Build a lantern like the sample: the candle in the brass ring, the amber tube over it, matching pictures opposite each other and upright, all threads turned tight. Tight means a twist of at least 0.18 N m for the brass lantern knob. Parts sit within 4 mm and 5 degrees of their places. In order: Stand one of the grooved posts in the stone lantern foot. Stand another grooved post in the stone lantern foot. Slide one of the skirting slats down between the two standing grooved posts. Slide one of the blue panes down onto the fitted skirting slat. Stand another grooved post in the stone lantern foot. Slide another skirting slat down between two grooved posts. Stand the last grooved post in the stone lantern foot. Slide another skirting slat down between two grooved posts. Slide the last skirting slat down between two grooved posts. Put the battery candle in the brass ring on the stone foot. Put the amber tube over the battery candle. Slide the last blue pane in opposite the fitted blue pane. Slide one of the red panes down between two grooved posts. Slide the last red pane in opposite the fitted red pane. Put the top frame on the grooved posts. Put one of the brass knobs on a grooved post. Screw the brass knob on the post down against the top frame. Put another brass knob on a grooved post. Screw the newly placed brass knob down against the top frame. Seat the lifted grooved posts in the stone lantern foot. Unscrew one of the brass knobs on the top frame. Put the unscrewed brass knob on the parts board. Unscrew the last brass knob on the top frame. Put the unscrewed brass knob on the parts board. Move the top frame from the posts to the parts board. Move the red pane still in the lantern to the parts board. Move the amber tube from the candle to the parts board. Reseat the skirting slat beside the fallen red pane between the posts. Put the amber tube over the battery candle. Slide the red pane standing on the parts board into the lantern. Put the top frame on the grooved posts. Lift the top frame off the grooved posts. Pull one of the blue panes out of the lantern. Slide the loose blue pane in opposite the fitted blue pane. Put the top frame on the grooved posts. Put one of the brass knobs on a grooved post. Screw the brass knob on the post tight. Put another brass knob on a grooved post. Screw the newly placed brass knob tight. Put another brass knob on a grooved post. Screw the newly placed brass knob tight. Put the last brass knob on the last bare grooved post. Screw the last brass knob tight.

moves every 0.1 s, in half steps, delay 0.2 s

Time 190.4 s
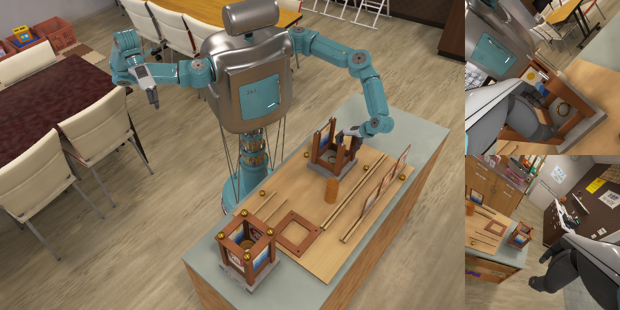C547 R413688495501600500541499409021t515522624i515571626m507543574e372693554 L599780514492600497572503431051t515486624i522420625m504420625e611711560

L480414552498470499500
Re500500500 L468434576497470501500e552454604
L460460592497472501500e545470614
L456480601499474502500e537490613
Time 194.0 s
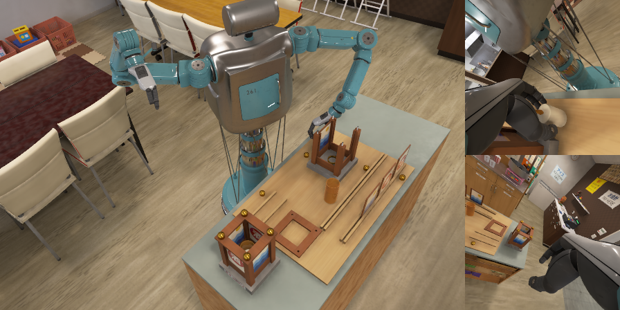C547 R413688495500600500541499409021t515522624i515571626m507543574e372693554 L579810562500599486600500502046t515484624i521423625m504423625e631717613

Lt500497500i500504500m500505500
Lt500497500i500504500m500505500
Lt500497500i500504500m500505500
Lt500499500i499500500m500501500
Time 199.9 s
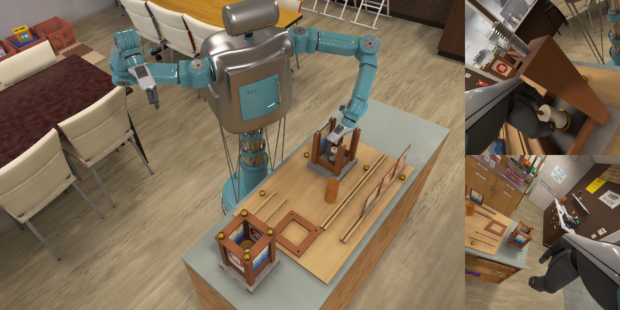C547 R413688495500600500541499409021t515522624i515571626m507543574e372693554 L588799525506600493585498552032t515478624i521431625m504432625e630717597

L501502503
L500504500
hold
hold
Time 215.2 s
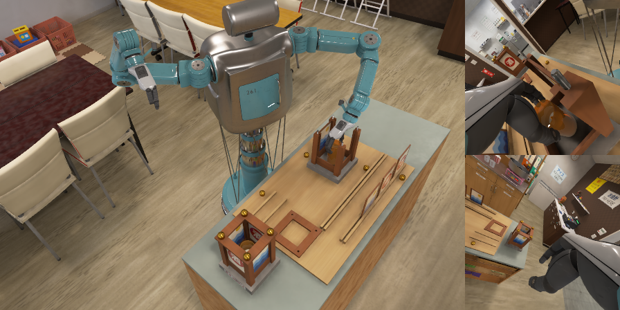C547 R413688495500600500541499409021t515522624i515571626m507543574e372693554 L588791524502600501578498562064t515494625i521415626m504415626e630713598

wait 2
L500468500500498500500t500495500i500505500m500506500
L501434496500496500500t500490500i500511500m500511500
L506416485499484502500t500489500i500512500m500512500
L510418476501470503500t500490500i500512500m500513500e503464514
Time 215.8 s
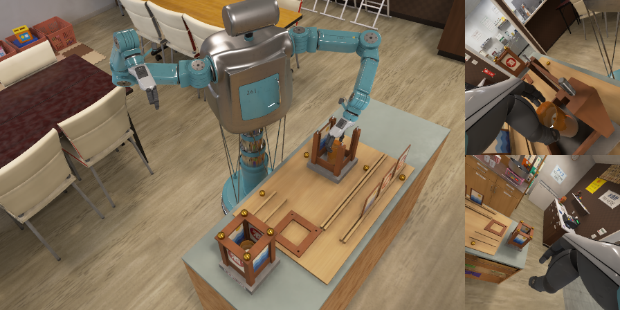C547 R413688495500600500541499409021t515522624i515571626m507543574e372693554 L588787524502600501577498563059t515491625i521416626m504417626e630712598

L512420470501464503500t500490500i500511500m500511500e500462504
L511420468499462504500t500490500i500506500m500506500e499464502
L511424466499462504500t500500499i500502499
L513430462500462504500t501496499i500505499m500503499
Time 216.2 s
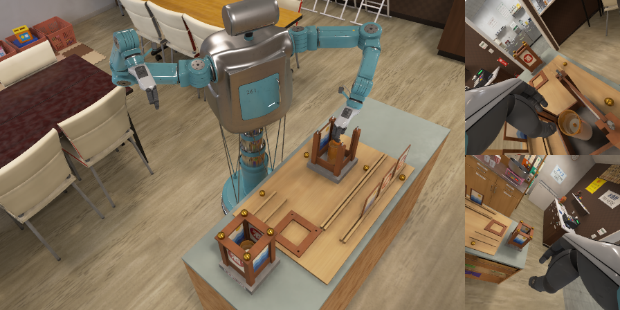C547 R413688495500600500541499409021t515522624i515571626m507543574e372693554 L590769519500600501562499578032t515478625i521431626m504432626e631705601

L515440456501462503500t500498500i500502500m500502500
L517448451499462502500t500497500i500501500m500501499
L519458445499462502500t500494499i500502499m500502499
L522466440499462504500t500498500i500500501m499500500
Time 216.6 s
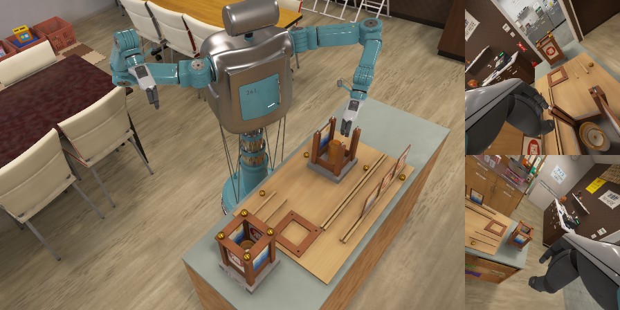C547 R413688495500600500541499409021t515522624i515571626m507543574e372693554 L593755510498600501538500592024t515474624i521435625m504435625e630699599

L524476434499462504500t500498500i500501500m500501500e484476453
L525484430499462502500t500496499i500503500m500501500
L527492427499462502500t500501500i500499500m500499500
L528502423499462502500
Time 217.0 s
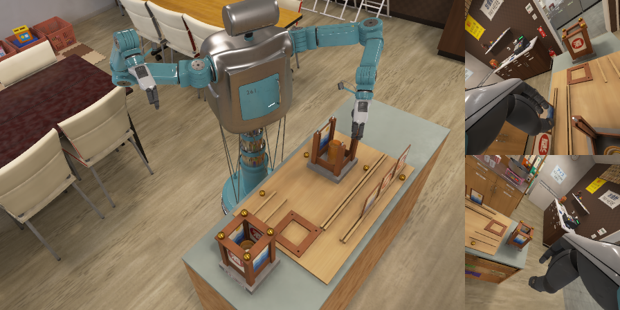C547 R413688495500600500541499409021t515522624i515571626m507543574e372693554 L597748497495600499511501599021t515471624i521436625m504435625e628694591

L527510425499462502500
L524516428499462502500i500499500
L522526433499462502500e465504441
L522534438497462501500
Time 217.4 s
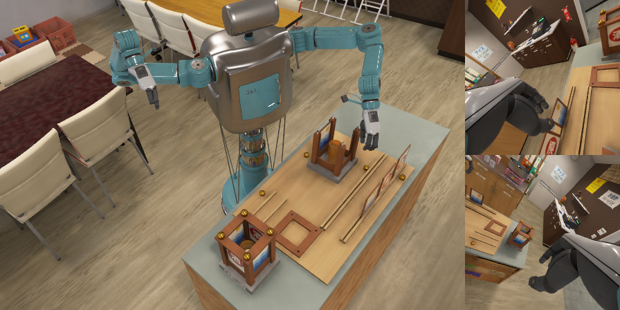C547 R413688495500600500541499409021t515522624i515571626m507543574e372693554 L603749481494600498483501599022t515472624i521435625m504434625e622693578

L522546444497462501500
L518556449499462502500
L515566456499462502500
L513574460499462502500
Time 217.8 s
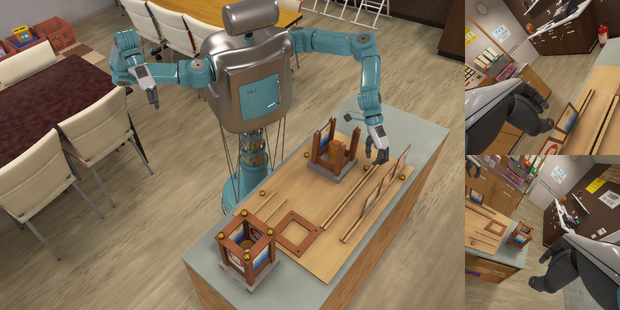C547 R413688495500600500541499409021t515522624i515571626m507543574e372693554 L608757468493600495456501590023t515472624i521435625m504434625e615695565

L513582466499464502500
L512584470499468502500e447550455
L508580480500478500500
L504566489498488499500
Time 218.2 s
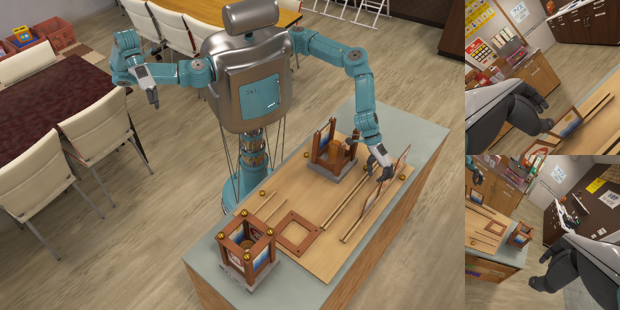C547 R413688495500600500541499409021t515522624i515571626m507543574e372693554 L610772460492599493434500575023t515472624i521435625m504434625e605705554

L501540496
hold
L500500500
hold
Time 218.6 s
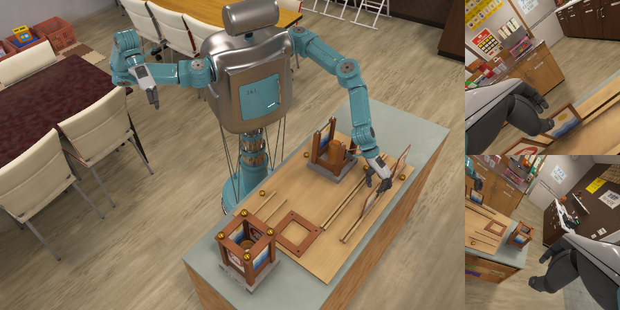C547 R413688495500600500541499409021t515522624i515571626m507543574e372693554 L611784457492599492428500569023t515472624i521435625m504434625e598714549

hold
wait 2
L500518500
L500536500
L498544499502500501500
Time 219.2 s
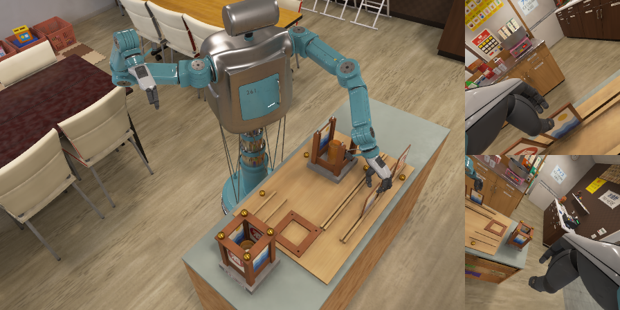C547 R413688495500600500541499409021t515522624i515571626m507543574e372693554 L611784457493599492428500569023t515472624i521435625m504434625e598714549

L500538500
L500524500
L500508500
hold
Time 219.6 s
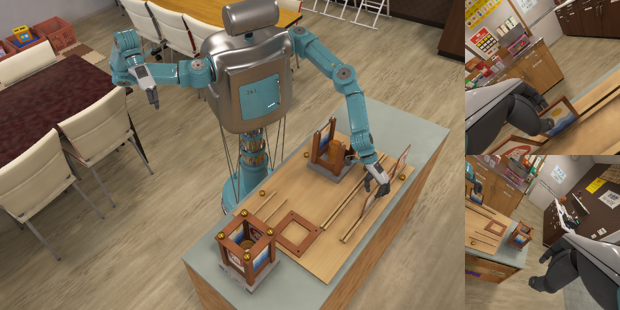C547 R413688495500600500541499409021t515522624i515571626m507543574e372693554 L611792457492599493428499569023t515472624i521435625m504434625e595719547

Lt500498500i500503500m500502500
Lt500496500i500505500m500505500
Li500505500
Lt500497500i500505500m500505500
Lt500497500i500505500m500505500
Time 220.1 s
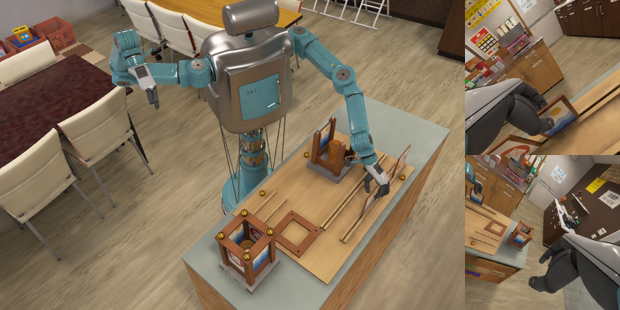C547 R413688495500600500541499409021t515522624i515571626m507543574e372693554 L611792457492599493428500569019t515470624i521437625m504436625e594720547

Lt500497500i500505500m500505500
Lt500497500i500505500m500505500
Lt500497500i500506500m500505500
Lt500497500i500505500m500505500
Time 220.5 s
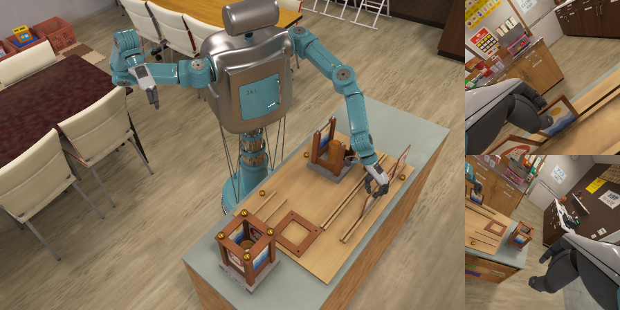C547 R413688495500600500541499409021t515522624i515571626m507543574e372693554 L611792457492599493428500569009t515466624i521443626m504442625e594720547

Lt500496501m500504500
Lt500496499i499503498m500501499
Lt501489496i499507497m501502498
Lt502483493i499511495m501504497
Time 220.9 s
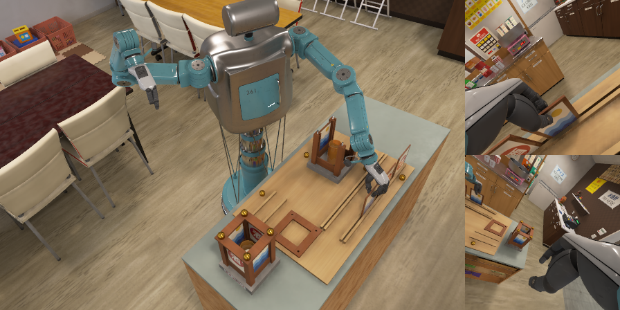C547 R413688495500600500541499409021t515522624i515571626m507543574e372693554 L611792457492599493428500569003t515465625i521447626m504447626e594720547

Lt502483493i499512495m501505497
Lt502483494i499513495m500506498
hold
hold
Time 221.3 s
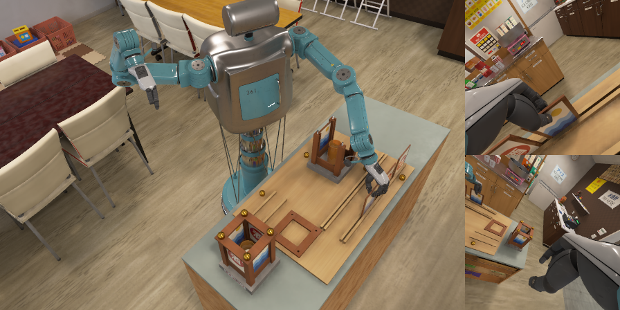C547 R413688495500600500541499409021t515522624i515571626m507543574e372693554 L611792457492599493428500569000t516463624i521448625m505447625e594720547

hold
L500480500
L500460500
L500450500
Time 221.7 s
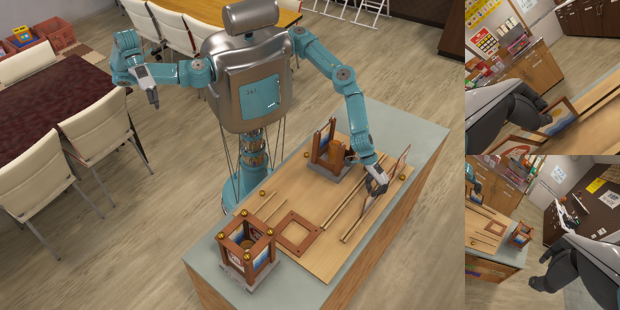C547 R413688495500600500541499409021t515522624i515571626m507543574e372693554 L611792457492599493428500569000t516463624i522449626m504448625e594720547

L498456499
L500474500
hold
hold
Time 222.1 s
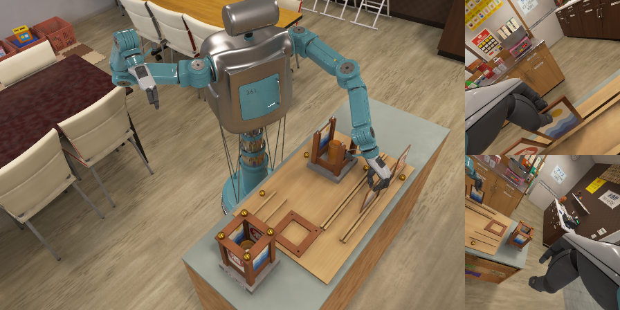C547 R413688495500600500541499409021t515522624i515571626m507543574e372693554 L611783457493599492428500569000t516463624i522449625m504448625e597714549

hold
hold
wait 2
L495476524e530466516
L489452549e557436540
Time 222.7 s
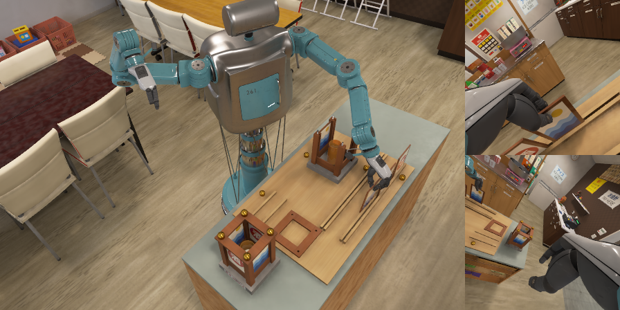C547 R413688495500600500541499409021t515522624i515571626m507543574e372693554 L611782457492599493428500569000t516463624i522449625m504448625e598714549

L490436569499498497500
L487432577
L485428578
L485426578500500500500
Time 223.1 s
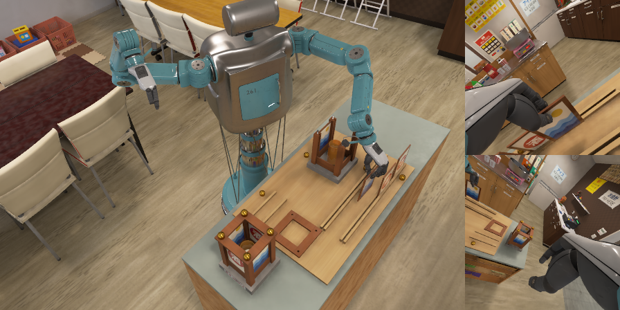C547 R413688495500600500541499409021t515522624i515571626m507543574e372693554 L609772468494599492427501569000t516463624i522449625m504448625e607703556

L484426580501498498500e535444563
L484426580e530446566
Re500494504 L485426578e526456566
L485426578501498498500e524464565
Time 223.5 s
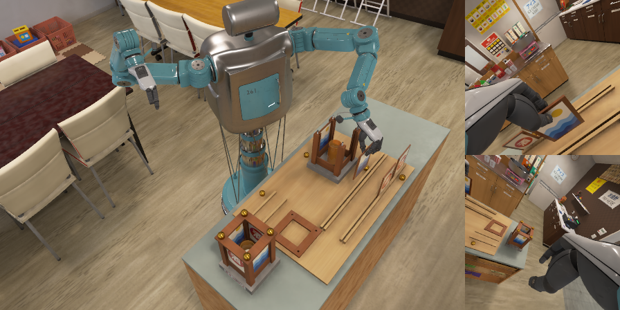C547 R413688495500600500541499409021t515522624i515571626m507543574e372693554 L606757484495599491427503568000t516463624i522449625m504448625e617692570

L485428578e519464566
L485428578e516470564
L483434575e512472563
L486448570501500498500
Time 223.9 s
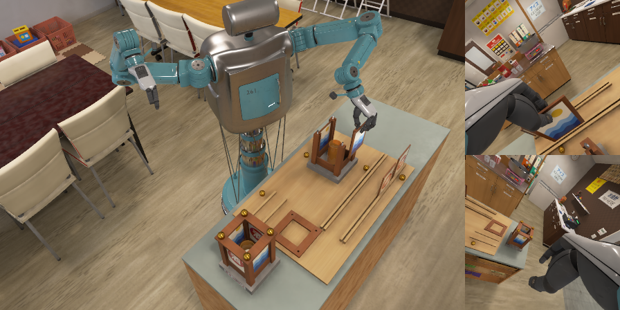C547 R413688495501600500541499409021t515522624i515571626m507543574e372693554 L602742501496599490426504567000t516463624i522449625m504448625e622683583

L491484550
L495518528
L498524510
hold
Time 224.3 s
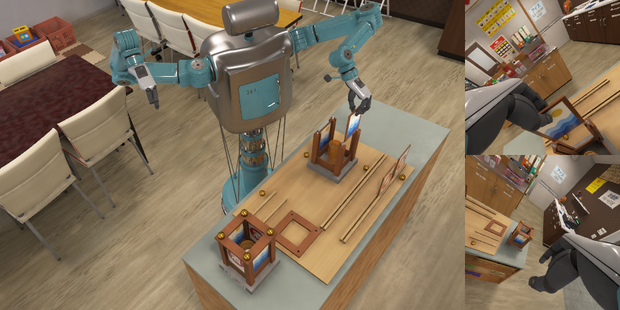C547 R413688495501600500541499409021t515522624i515571626m507543574e372693554 L600734513497599490426505567000t516463624i522449625m504448625e625680595

Lt502482493i498511495m500506497
hold
hold
hold
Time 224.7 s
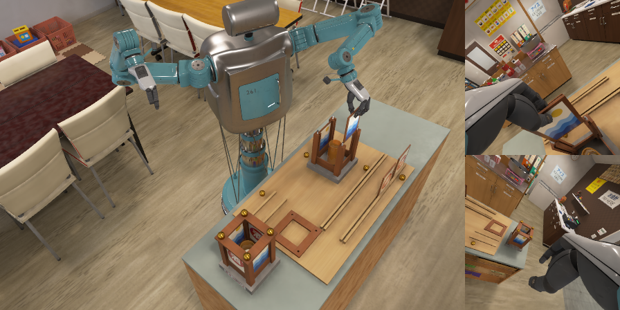C547 R413688495500600500541499409021t515522624i515571626m507543574e372693554 L600737514497600491426504567000t516463624i521449625m504448625e625681595

hold
hold
L497500501498502499500
L497500501494504498500
L498504499
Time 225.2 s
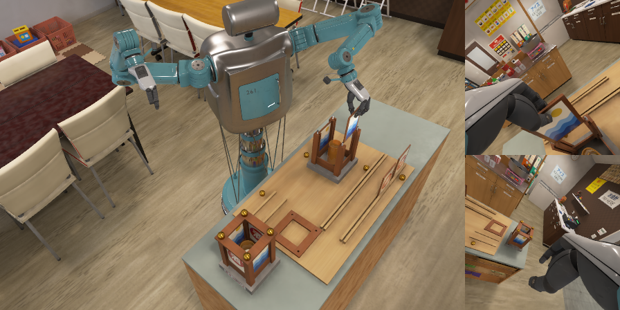C547 R413688495500600500541499409021t515522624i515571626m507543574e372693554 L600737514497600490426504567000t516463624i521448626m504448625e625681595

L500506500
hold
hold
hold
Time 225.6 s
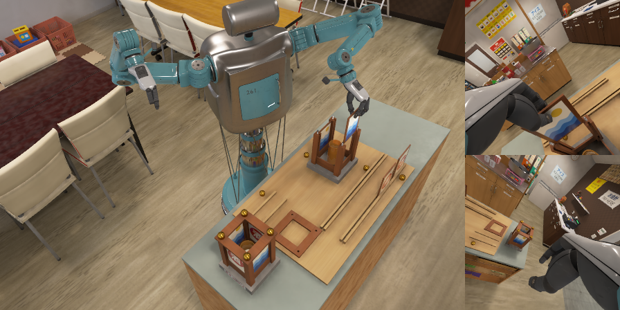C547 R413688495500600500541499409021t515522624i515571626m507543574e372693554 L599737514498599488427506568000t516463624i521448626m504448625e626682596

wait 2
L500498500501502498500
L500496500501504498500
L500498500
L500502500
L500504500
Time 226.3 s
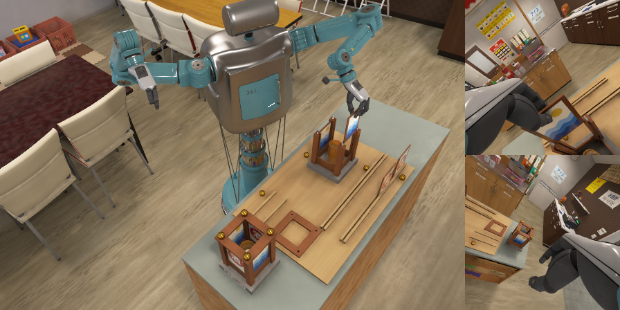C547 R413688495500600500541499409021t515522624i515571626m507543574e372693554 L600737514498599489428507569000t516463624i521448626m504448625e626682596

hold
hold
hold
hold
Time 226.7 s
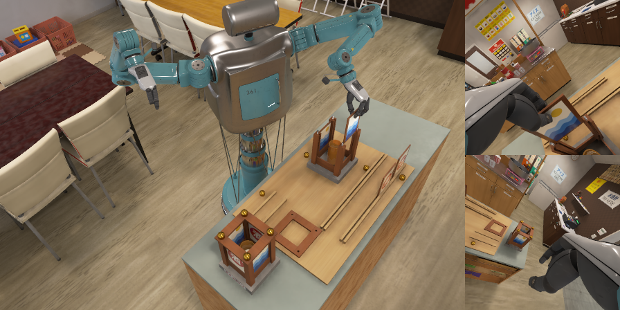C547 R413688495500600500541499409021t515522624i515571626m507543574e372693554 L599738514498599489429507570000t516463624i521448626m504448625e626682596

L500502500
L500504500
L500508500
L500510500
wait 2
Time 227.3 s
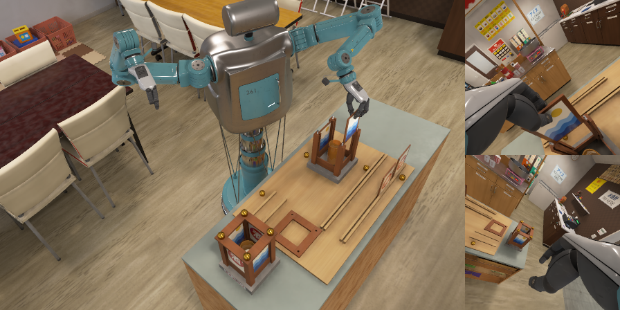C547 R413688495500600500541499409021t515522624i515571626m507543574e372693554 L599739514498599489429507570000t516463624i521448626m504448625e626683596

hold
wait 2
L500530500
L500560500
L500578500e503526482
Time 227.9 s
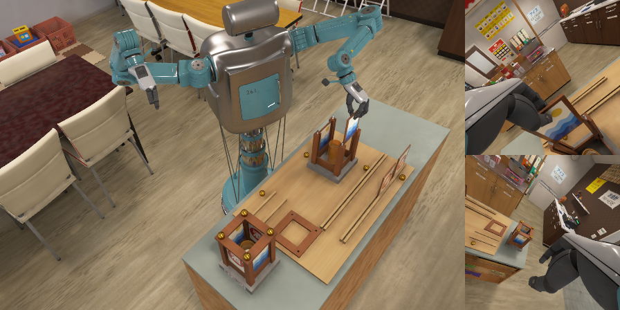C547 R413688495500600500541499409021t515522624i515571626m507543574e372693554 L600740514498599488429507570000t516463624i521448626m504448625e626683596

L500582500e503526482
L499582502e502534479
L499580502e502536479
L500568500
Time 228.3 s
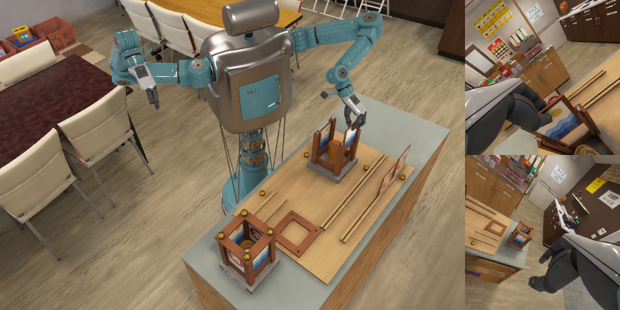C547 R413688495500600500541499409021t515522624i515571626m507543574e372693554 L599756514498599489429507570000t516463624i521448626m504448625e627688592

L500556500
L500544500
L500534500
L500518500
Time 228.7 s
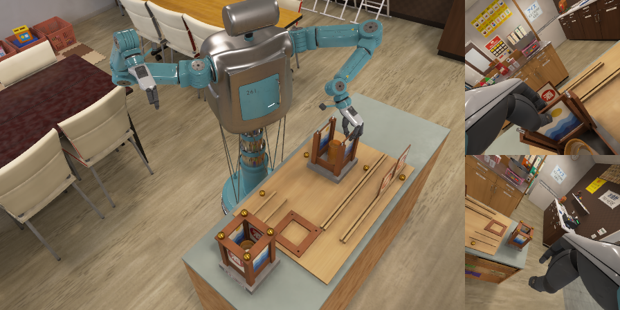C547 R413688495500600500541499409021t515522624i515571626m507543574e372693554 L599770514498599489429507570000t516463624i521448626m504448625e627695588

hold
L500500500
Lt501483493m501506496
Lt500487495i499509497m501505497
Lt500495499i500503499m500502499
Lt500501500i500499500m500499500
Lt500501500i500499500
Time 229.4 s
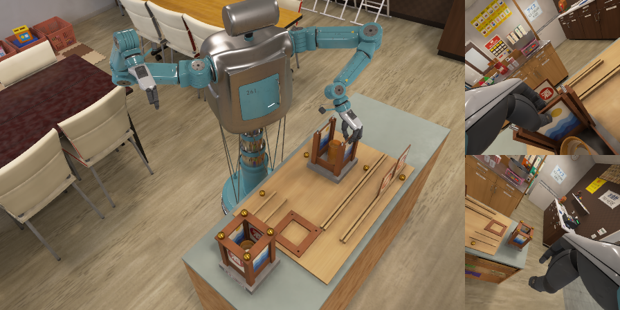C547 R413688495500600500541499409021t515522624i515571626m507543574e372693554 L599774514498599489429507570000t515463624i521448626m504448625e627698587

Lt500501500i500498500m500498500
Lt500502500i500498500m500497500
Lt500506500i500492500m500493500
Lt500508500i500489499m500490500
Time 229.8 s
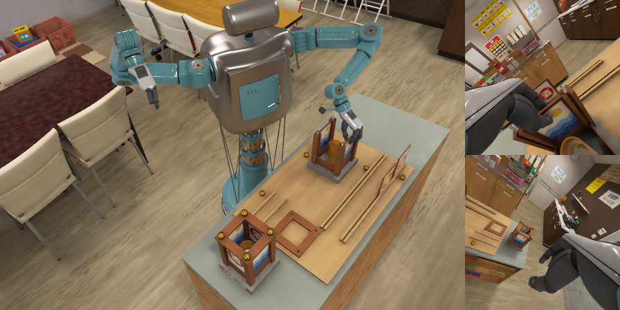C547 R413688495500600500541499409021t515522624i515571626m507543574e372693554 L599774514498599489429507570004t515465624i521446626m504446625e627698587

Lt500506500i500491499
Lt500501500
Li500499500
hold
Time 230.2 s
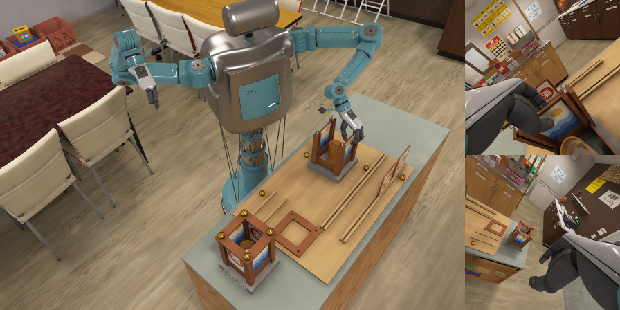C547 R413688495500600500541499409021t515522624i515571626m507543574e372693554 L599774514498599489429507570021t515472624i521436625m504436625e627698587

hold
L501470498
L507444494t500501500i500499500m500499500
L530448473503500499500
L555470448504500500500
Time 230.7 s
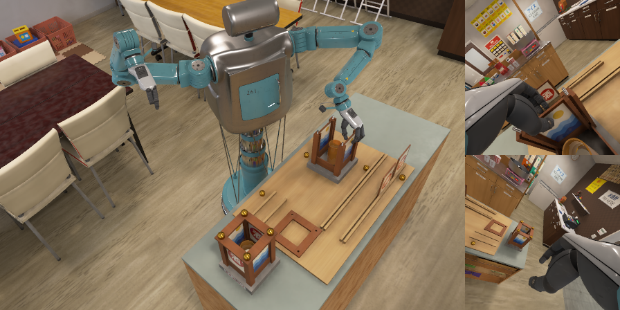C547 R413688495500600500541499409021t515522624i515571626m507543574e372693554 L600769513498599488429507570020t515471624i521436625m504435625e627697588

L571486433506500500500
L575494429507500498500
L575500429505500498500e484496459
L575508430505498498500
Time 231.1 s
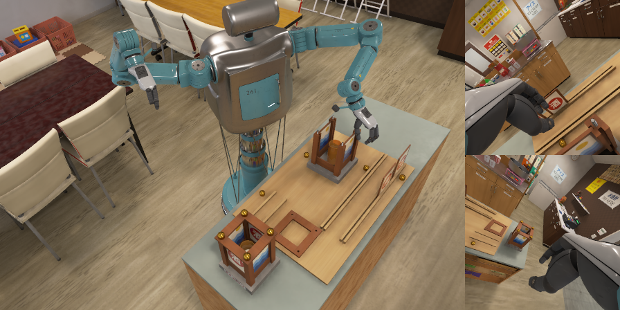C547 R413688495500600500541499409021t515522624i515571626m507543574e372693554 L609764505498600492429505570022t515472624i521435625m504435625e627694587

L571524433505498498500
L565542438505500498500
L553560452505500498500
L537570465
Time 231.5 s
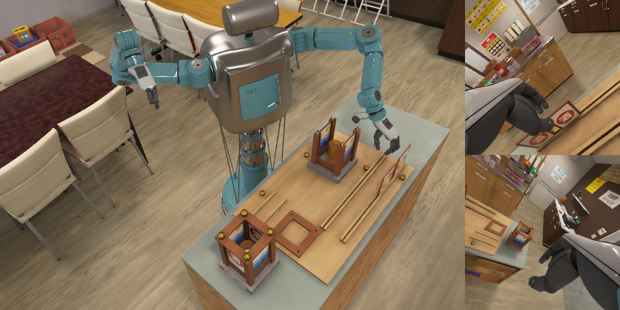C547 R413688495500600500541499409021t515522624i515571626m507543574e372693554 L627767488499600497428501569022t515472624i521435625m504435625e623695577

L521570480503500499500e481542467
L510562491e484530474
L503538497
hold
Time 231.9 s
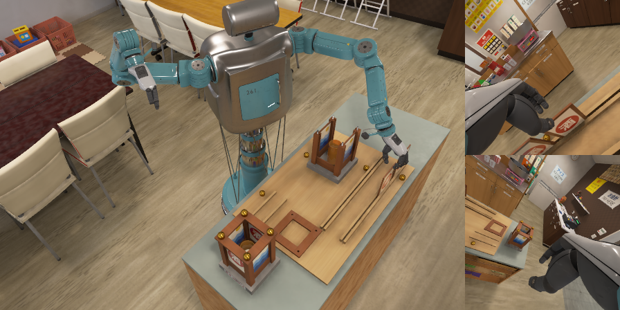C547 R413688495500600500541499409021t515522624i515571626m507543574e372693554 L634779482500600500428500569022t515472624i521435625m504435625e618704568

hold
L500500500
hold
hold
hold
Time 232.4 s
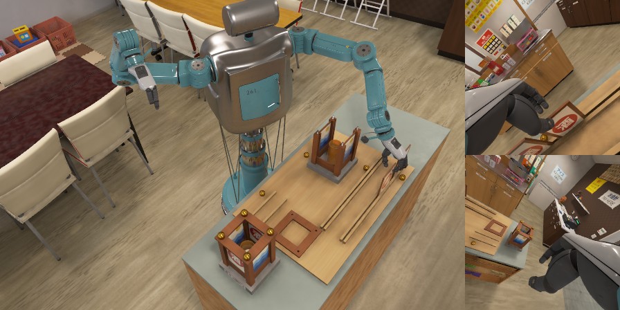C547 R413688495500600500541499409021t515522624i515571626m507543574e372693554 L634783482500600500428500569022t515472624i521435625m504435625e617706566

L500518500
L500534500
L500542500
L500538500
L500524500
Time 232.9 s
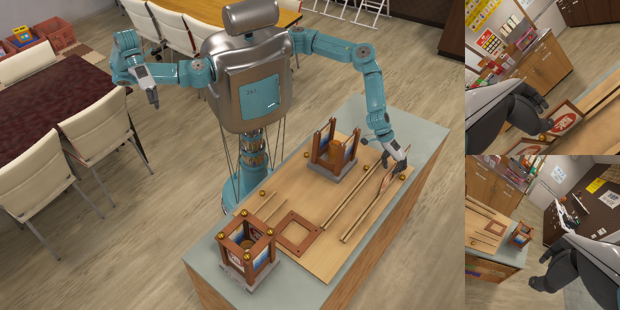C547 R413688495500600500541499409021t515522624i515571626m507543574e372693554 L634787482500600500428500570022t515472624i521435625m504435625e616708566

L500508500
hold
Lt500497500i500502500m500503500
Lt500495500i500504500m500505500
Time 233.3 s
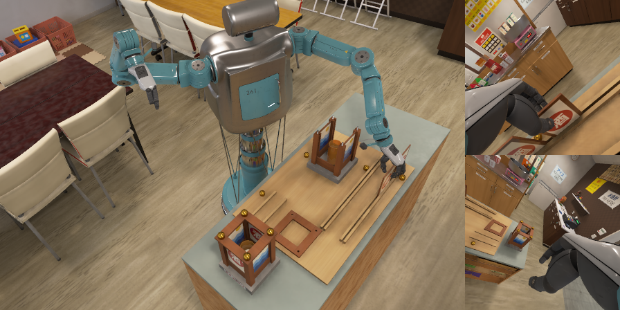C547 R413688495500600500541499409021t515522624i515571626m507543574e372693554 L634792482500600500428500569022t515472624i521435625m504435625e615712565

Lm500505500
Lt500496500i500504500m500505500
Lt500496500i500504500m500505500
Lt500496500i500504500m500505500
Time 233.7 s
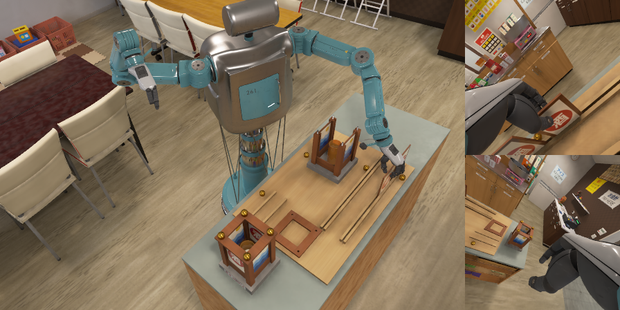C547 R413688495500600500541499409021t515522624i515571626m507543574e372693554 L634792482500600500428500570014t515467624i521438625m504439625e615712565

Lt500496500i500504500m500506500
Lt500496500i500504500m500506500
Lt500496500i500504500
Lt500501500i500505500m501500499
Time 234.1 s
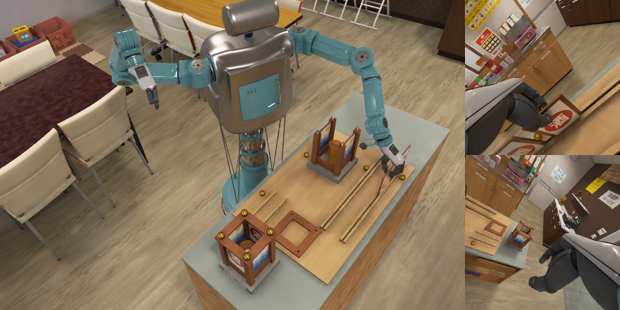C547 R413688495500600500541499409021t515522624i515571626m507543574e372693554 L634792482500600500428500570004t515463624i521443625m504445626e615712565

Li500505500
Lt500494498i500502499m501504498
Lt501485495i499505497m500507498
Lt502479492i499508495m500508497
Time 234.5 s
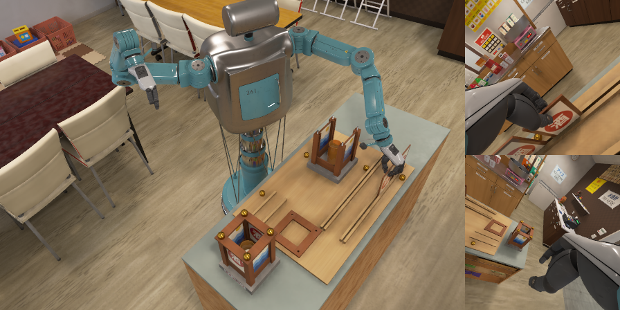C547 R413688495500600500541499409021t515522624i515571626m507543574e372693554 L634792482500600500428500570004t515465625i521447626m504446625e615712565

Lt502479493i499510496m500508497
Lt502481493
hold
Lm501509496
hold
L500498500
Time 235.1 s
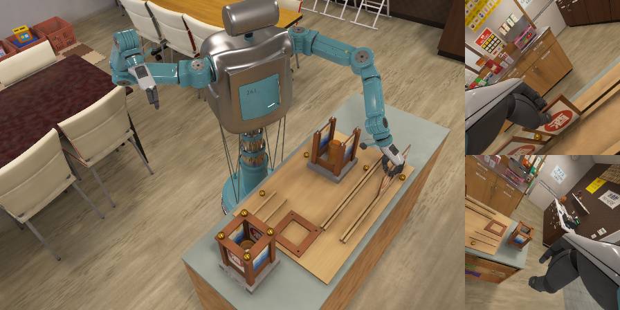C547 R413688495500600500541499409021t515522624i515571626m507543574e372693554 L634792482500600500428500570000t515462624i521447625m504447626e615712565

L500480500
L500460500
L500452500
L500456500
L502474501
